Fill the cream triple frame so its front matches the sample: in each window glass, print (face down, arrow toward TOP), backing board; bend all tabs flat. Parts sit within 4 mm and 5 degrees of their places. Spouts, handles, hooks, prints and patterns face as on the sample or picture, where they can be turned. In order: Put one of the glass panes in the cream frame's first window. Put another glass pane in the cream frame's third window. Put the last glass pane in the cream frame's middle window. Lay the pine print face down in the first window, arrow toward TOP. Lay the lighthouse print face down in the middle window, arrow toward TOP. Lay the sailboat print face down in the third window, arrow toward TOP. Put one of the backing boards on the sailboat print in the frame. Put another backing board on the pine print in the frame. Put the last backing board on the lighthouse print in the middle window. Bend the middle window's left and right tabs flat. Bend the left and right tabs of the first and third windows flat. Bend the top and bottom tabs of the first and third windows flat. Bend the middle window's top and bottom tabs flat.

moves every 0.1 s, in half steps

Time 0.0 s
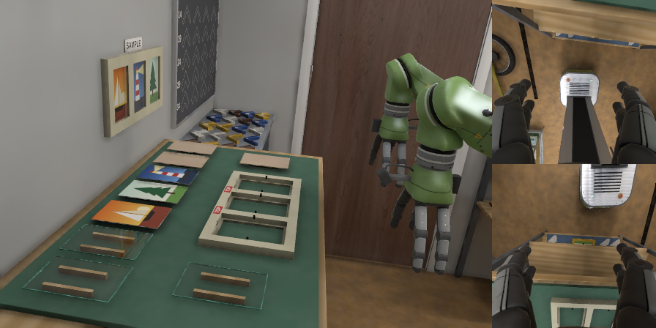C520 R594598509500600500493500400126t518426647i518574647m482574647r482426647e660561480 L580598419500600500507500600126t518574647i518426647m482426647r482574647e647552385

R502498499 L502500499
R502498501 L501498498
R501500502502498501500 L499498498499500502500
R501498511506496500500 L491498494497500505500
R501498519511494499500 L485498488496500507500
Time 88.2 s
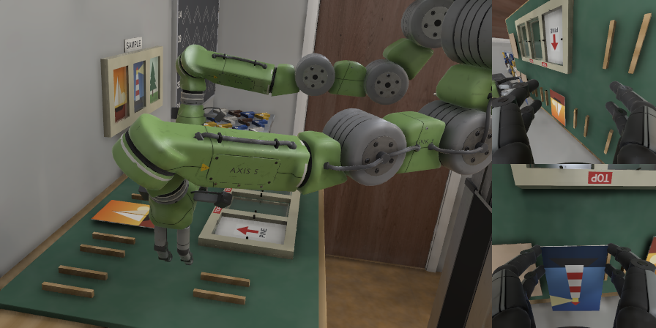C520 R466603524498599490485490402096t518444647i518557647m482557647r482444647e544541522 L477594417510575566489567426108t518562647i518438646m482438647r482562647e544549401

R525486477476500504500
R527484474472500503500
R532482471468500504500 L503498503
R535482468465500505500 L503498505
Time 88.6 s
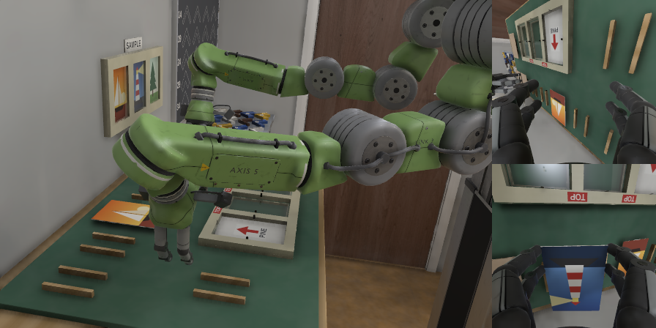C520 R471600517495595470485469406096t518444647i518557647m482557647r482444647e550543524 L477594417510575566489567426108t518562647i518438646m482438647r482562647e544549401

R538480465462500504500 L503496511504500499500
R539478463460500504500 L504494518508500500500
R539478463459500506500 L502492523511500499500
R539480461459500506500 L502490532513500497500
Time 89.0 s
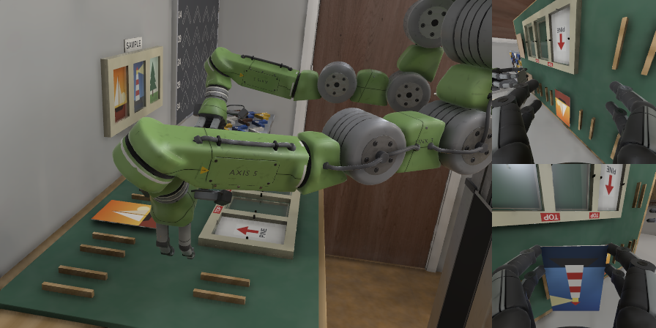C520 R479595508490583444487444418096t518444647i518557647m482557647r482444647e559545526 L477593421511570571490571431108t518562647i518438646m482438647r482562647e544549401

R539480461459500506500 L501488542517500498500
R539480461459500506500 L503486550521500497500
R539480463459500506500 L504484557526500496500
R539480461460500504500 L504482565530500495500
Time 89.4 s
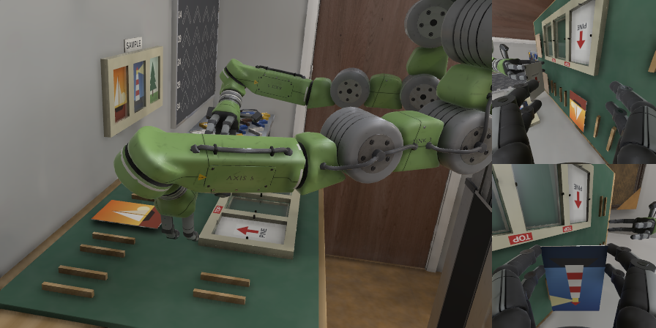C520 R486590499487563423490422438096t518444647i518557647m482557647r482444647e568549526 L477590432512557581492582443108t518562647i518438646m482438647r482562647e544549403

R539480461460500504500 L504482573532500496500
R537482460461498506500 L502482579534500497500
R537482460461498506500 L501480581536500495500
R537482460461500506500 L501480581536500495500
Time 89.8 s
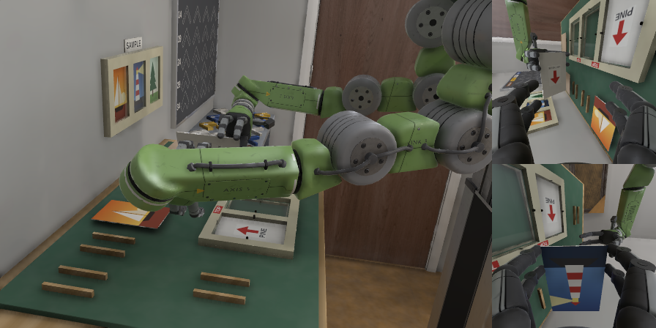C520 R494586490485538409494408462096t518444647i518557647m482557647r482444647e576553525 L477586450515535593495594466108t518562647i518438646m482438647r482562647e543551407

R535482462463500507500 L503480577535500495500
R534484465465500505500 L505482569532500496500
R530486471470500505500 L503484561528498497500
R526488474474498504500 L503488552524498496500
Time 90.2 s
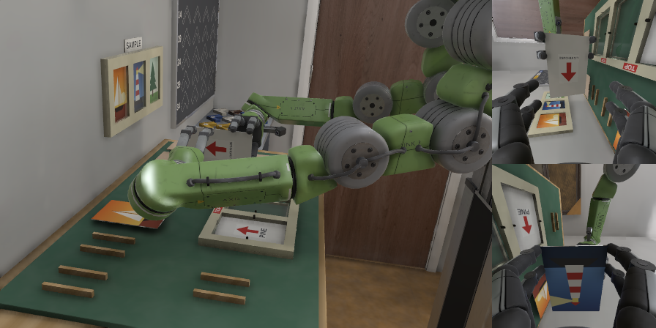C520 R500582483483515403498401485096t518444647i518557647m482557647r482444647e583556523 L478582464515513598498599487108t518562647i518438646m482438647r482562647e543554411

R521490476479498503500 L503488544521500497500
R518492480481500501500 L503490536517500498500
R514492485485500502500 L503494528513500499500
R513494491489500503500 L503494519509498498500
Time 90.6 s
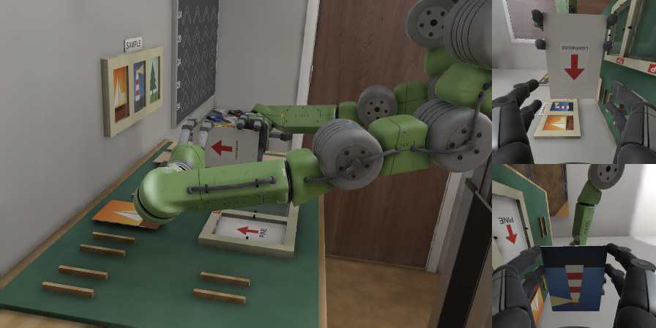C520 R503580479483503401499400497096t518444647i518557647m482557647r482444647e586558521 L478580471516502599500600498108t518562647i518438646m482438647r482562647e542556414

R508496494 L503496511
R505498497 L503496505502500501500
L501498502
hold
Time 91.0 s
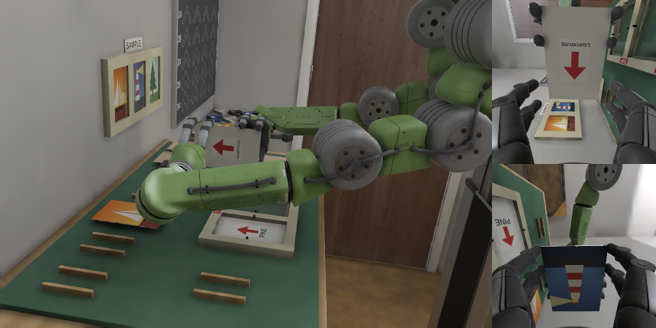C520 R504580478483501401500400499096t518444647i518557647m482557647r482444647e587558521 L478579473515500599500600500108t518562647i518438646m482438647r482562647e542557415

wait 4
L502498499
R502498499
L502498499
hold
